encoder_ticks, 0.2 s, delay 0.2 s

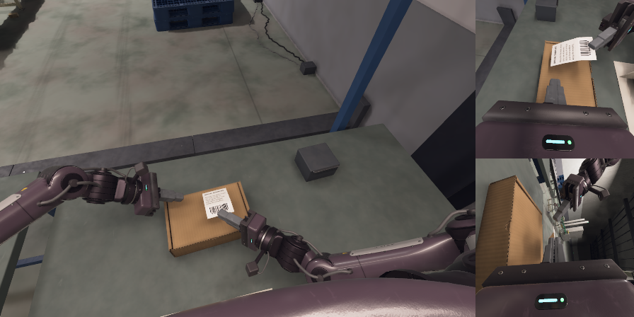R joints 23 52 -96 107 43 6 -46, 390 -35 155, 70 70 -13, 17 1 99, 0. L joints 47 50 -71 90 -47 16 33, 475 81 150, 4 -76 -65, -100 -6 0, 0. Torso joints 842. Base. Head -13 53. Camera 127 -17 764, 58 -13 -80, -22 -97 0
2306,2640,952,3263,2537,2117,1528,0,2588,2617,1238,3077,1519,2230,2423,0,842,0,0,2048,1901,2651

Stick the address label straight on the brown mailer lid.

2304,2613,950,3256,2539,2101,1514,0,2588,2617,1238,3077,1519,2230,2423,0,841,0,0,2048,1901,2651
